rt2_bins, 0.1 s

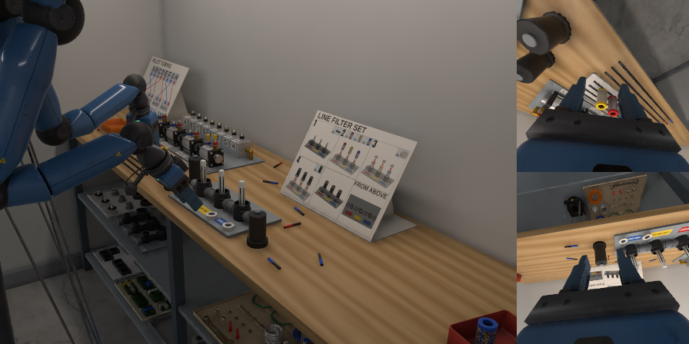R 354 -219 167, 57 0 -82, 0 100 0, 49. L 510 367 127, 19 12 -97, -56 83 -1, 60. Base. Camera -237 -1327 711, 55 76 -35, 81 -58 0

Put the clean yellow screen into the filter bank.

0 128 128 128 128 128 128 121 142 141 125 122 135 142 93 128 128 128
